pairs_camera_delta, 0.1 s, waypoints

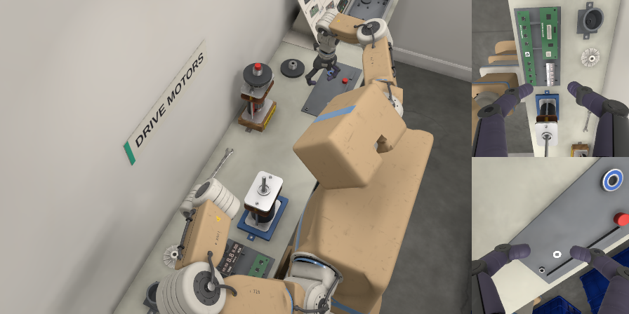R 338 -295 1761, 3 56 83, 95 -28 16, 47, tips 0 -32 130, 0 32 131. L -68 233 1138, 4 56 83, -90 -34 27, 46, tips 0 31 146, 0 -31 146. Base. Camera 1388, -4 -56 -83

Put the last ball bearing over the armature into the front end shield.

R: position x=+0 y=+0 z=+0 grip=-1 thumb thumb_x=+0 thumb_y=-1 thumb_z=+0 index index_x=+0 index_y=+1 index_z=+0 | L: position x=+0 y=+0 z=+0 rotation rx=-0.2 ry=-0.1 rz=+0.1 grip=+1 index index_x=+0 index_y=+0 index_z=+0 | base forward=+0 left=-1 turn_left=+0.0
